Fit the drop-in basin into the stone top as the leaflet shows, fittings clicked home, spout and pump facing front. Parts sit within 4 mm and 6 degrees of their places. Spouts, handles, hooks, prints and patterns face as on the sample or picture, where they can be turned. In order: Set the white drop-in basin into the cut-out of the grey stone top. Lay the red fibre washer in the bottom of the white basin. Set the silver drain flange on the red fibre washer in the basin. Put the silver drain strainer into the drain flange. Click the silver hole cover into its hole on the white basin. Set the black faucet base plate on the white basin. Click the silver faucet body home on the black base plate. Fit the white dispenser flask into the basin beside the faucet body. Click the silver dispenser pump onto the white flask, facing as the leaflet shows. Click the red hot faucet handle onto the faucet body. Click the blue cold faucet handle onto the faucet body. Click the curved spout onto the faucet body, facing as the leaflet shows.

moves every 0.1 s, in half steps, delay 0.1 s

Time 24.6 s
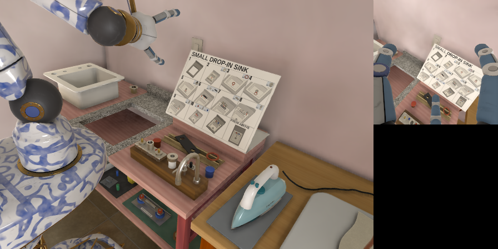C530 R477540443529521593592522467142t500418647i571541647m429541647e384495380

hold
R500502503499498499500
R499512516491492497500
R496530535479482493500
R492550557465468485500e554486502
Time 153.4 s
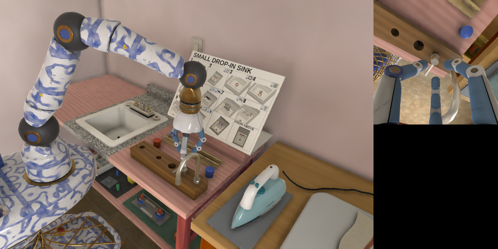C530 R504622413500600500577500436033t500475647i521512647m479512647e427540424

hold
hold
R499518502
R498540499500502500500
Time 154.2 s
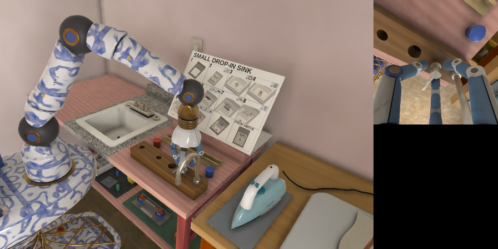C530 R504636413500600500576500435033t500475647i521512647m479512647e430541424

R500520500
hold
hold
Rt500504500i498499500m503499500
Rt500506500i496498500m505498500
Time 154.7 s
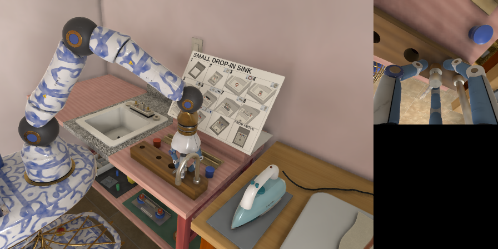C530 R504640413500600500576500435033t500475647i521512647m479512647e431542424

Rt500506500
Rt500506500i496497500m505497500
Rt500506500i496497500m504497500
Rt500506500i496497500m505497500
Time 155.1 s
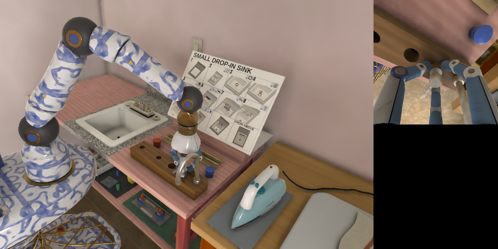C530 R504640413500600500576500435021t500483647i517510647m484510647e431542424

Rt500502499i499500499m502499499
Rt500510495i489494494m512492493
R500502500t500518489i478488486m522486485
Rt500524485i472484479m529482478
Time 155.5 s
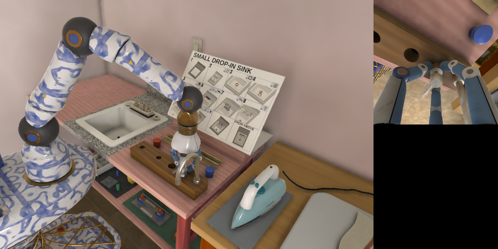C530 R504640413500600500576500435017t500485647i515509646m485509647e431542424

Rt500523486i473484480m528483479
Rt500522487i473484481
Rt500517491i480487487m522486486
Rt500516492i481488489m521487487
hold
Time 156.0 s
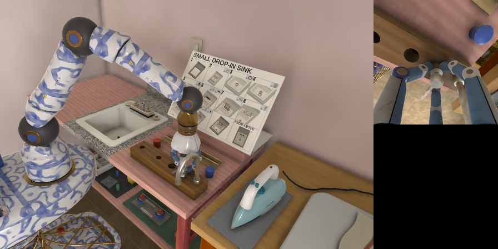C530 R504640413500600500576500435016t500486646i514509646m486509646e431542424

R500496500
R500478500
R499456502
R493436505498500499500
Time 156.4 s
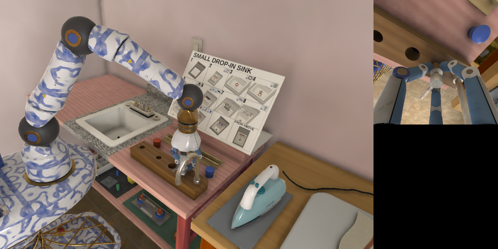C530 R504637413500600500576500435016t500485646i515509646m486509646e430542424

R484428515500500497500
R456442539499500492500t500517491i479488487m522486486
R432466561500500484500t500519489i476486484m524485483
R419482573501500480500t500522488i474485482m527484481
